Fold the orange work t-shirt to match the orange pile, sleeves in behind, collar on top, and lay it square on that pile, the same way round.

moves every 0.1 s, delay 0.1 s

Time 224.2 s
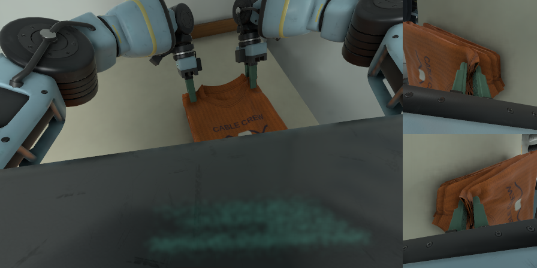C566 R541612345517579441522438424013e574543318 L491612331517579441478561576013e443547300 E491566

R500499499 L500498498
R501498497500500500507 L501498498500500500506
R501497496 L501497497
R501497497 L501497496
R500498500501500501500 L500498500501500500500
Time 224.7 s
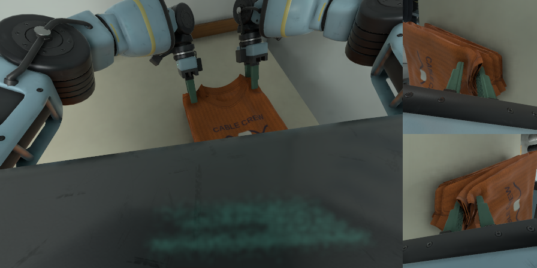C566 R542611344517579441522438424026e575543318 L491611330517579441478561576025e442546300 E491566

R499499504503500501504 L499499504502500501505
R498499507504500501500 L498499508504500501500
R498500509504500501500 L498500509504500501500
R497500509505500501500e497494501 L497500509505500501500
R497499509505500501511 L497500509505500502511
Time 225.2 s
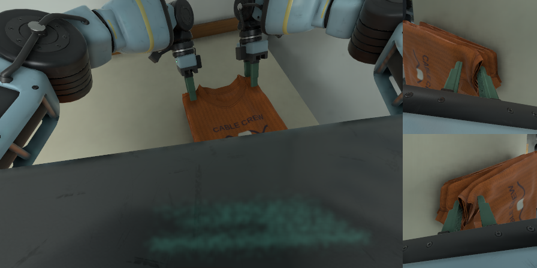C566 R541611347516582445523443421030e575542318 L491610333516582445477557579030e442545300 E491566

R497498509506500502500 L497498509506500502500
R498499509507500503507 L498498508507500502507
R498498508507500503500 L498498508508500502500
R498498507507500502505 L498498507507500502504
R498498506506500501500 L498498506506500502500
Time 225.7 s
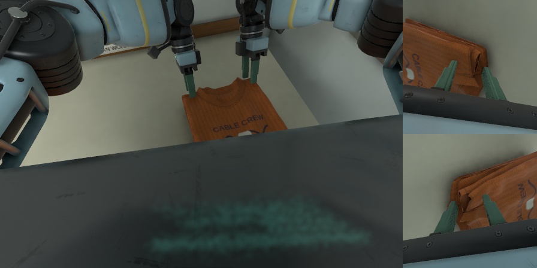C566 R540610351513588455525453415048e577538317 L489610337513588455476547585048e440541300 E491566

R499498505505500501500 L498498505504500501500
L499499503502500501500
L500500501501500500500
hold
hold
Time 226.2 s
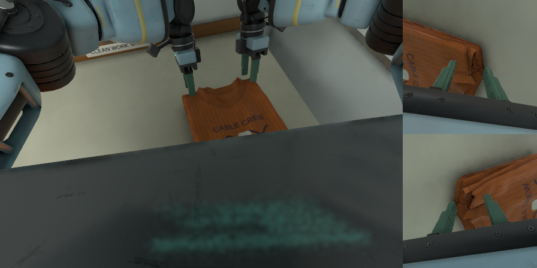C566 R539609353512591461525459412053e579537317 L489609339511591461475541588052e439538300 E491566

R500495499501500501503 L500495499501500501503
R500490499502500501505 L500490499502500501506
R500486499503500501500 L501486498503500501500
R500485498504500501504 L501485497504500501504
R501483497504500501500 L501483496504499501500
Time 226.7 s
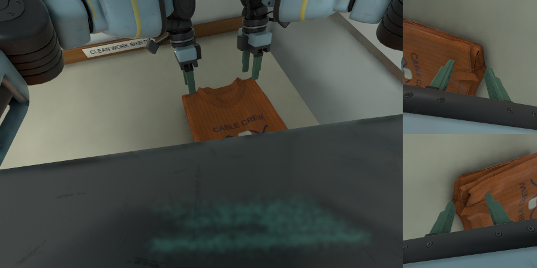C566 R539606353511592463526462411058e581534316 L489605338510592463474538589058e437535300 E491566

R502482495504500501505 L502482494504499501504
R502482492505500502500 L502481492505500501500e491475496
R503481490506500502504 L503481490507501502505
R504481486507500502500 L504481486507500502500
R505482482507500502504 L505482482506500502504
